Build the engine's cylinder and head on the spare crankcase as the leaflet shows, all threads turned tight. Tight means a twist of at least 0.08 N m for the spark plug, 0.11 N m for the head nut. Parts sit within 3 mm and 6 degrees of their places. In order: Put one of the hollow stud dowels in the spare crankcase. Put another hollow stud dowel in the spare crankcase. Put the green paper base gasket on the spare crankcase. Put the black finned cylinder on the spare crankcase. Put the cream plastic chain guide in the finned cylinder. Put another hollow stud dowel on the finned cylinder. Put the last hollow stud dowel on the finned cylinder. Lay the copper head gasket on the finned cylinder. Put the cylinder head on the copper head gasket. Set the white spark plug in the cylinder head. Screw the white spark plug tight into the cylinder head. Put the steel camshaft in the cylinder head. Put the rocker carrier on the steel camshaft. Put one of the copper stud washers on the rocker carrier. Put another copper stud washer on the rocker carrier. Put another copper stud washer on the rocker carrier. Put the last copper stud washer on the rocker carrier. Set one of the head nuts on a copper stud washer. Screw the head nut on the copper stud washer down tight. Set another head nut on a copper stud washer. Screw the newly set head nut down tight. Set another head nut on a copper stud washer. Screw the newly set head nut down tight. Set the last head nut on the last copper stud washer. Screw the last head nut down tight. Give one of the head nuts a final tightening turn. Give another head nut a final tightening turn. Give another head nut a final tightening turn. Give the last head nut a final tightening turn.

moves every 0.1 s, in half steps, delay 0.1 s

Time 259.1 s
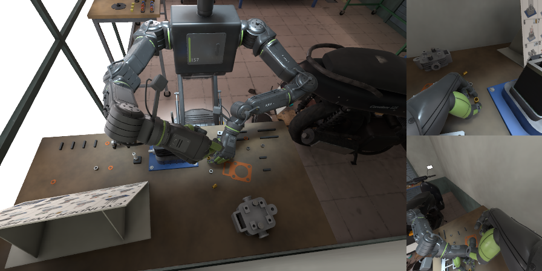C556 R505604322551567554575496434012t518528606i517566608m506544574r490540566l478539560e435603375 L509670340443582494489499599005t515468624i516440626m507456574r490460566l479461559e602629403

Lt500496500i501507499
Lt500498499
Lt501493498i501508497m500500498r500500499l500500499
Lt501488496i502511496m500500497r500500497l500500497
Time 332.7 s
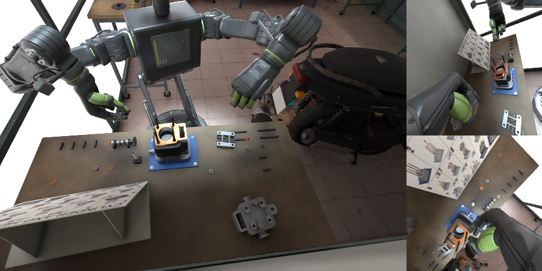C556 R442607344584554507448584485006t515537624i524557625m506557626r490540566l478540559e359601372 L524599348491599507576502565000t522455581i517452625m506456575r490460566l478462561e560587422

R501494502486478501500 L475518514479516496500
R500494500484472502500 L468522517475518494500
R500494500482470503500 L466522518472520493500
R501492502480470503500 L466522518472522493500
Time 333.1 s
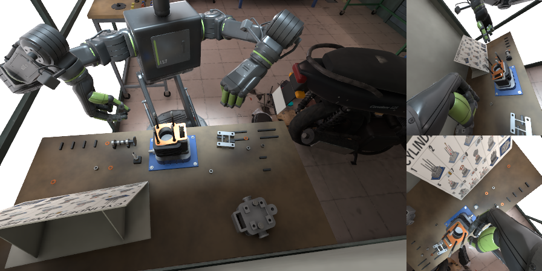C556 R442606344581556516451580466006t515537624i524557625m506557626r490540566l478540559e359601372 L518603350495600492584509554000t521456580i517453624m506456575r490460566l478461560e565592425

R501492502480470503500 L466524518471522492500
R501492502480470503500e498492504 L466524518471522492500
R501492502480470503500e498492504 L466524518472522493500
R500492500481470502500 L466526518472522493500
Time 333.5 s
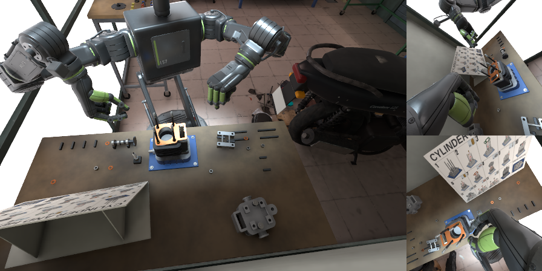C556 R442605344575561524459572444006t515537624i524557625m506557626r490540566l478540559e359600372 L510608353497596471592514537000t521456580i517453624m506456575r490460566l478461560e569599428

R500492500482468503500 L468526517471522494500e514530512
R501494502481468504500 L466526515471522494500e512524513
R501494502480470503500 L468524517472522493500e511530512
R501492502481470502500e500504500 L468526517472520493500e506534508
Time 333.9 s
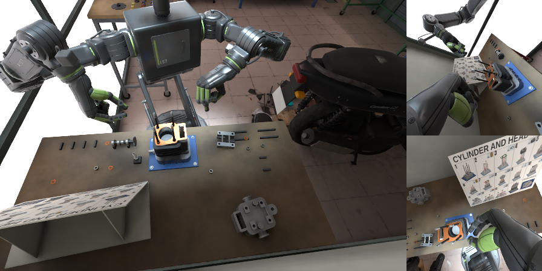C556 R441605344567567532473562426006t515537624i524557625m506557626r490540566l478540559e359600372 L503614355496587452597515518000t521456580i517453624m506456575r490460566l478461560e573605431

R501490502481470502500 L466524518470522493500
R502494503480470503500 L468530517471522492500
R504490502480470503500 L469524516472522493500
R502492503481468502500 L469528516472522493500
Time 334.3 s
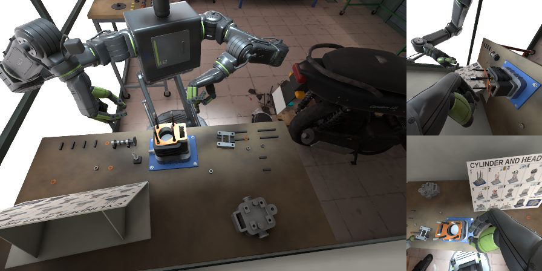C556 R441604344558574536490549414006t515537624i524557625m506557626r490540566l478540559e359600373 L495619358491575435599512499000t521456580i517453624m506456575r490460566l478461560e574612433

R501494502481468502500 L469530516471522492500
R501492502480470503500 L469530516471522492500
R502492503480470503500 L471530514472520493500
R502492503481468502500 L474532515472520493500
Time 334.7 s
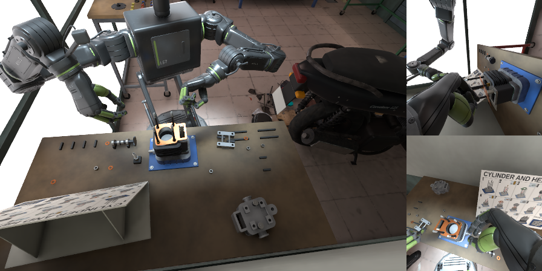C556 R441603343547580536510536407006t515537624i524557625m506557626r490540566l478540559e359601372 L488625360483560422598504481000t521456580i517453624m506456575r490460566l478461560e574620434

R502492503482470503500 L475534514471522492500
R501492504481470504500 L480538510471522492500
R501492504480470503500 L486538508474520495500
R502494503481468502500 L493536508476518495500
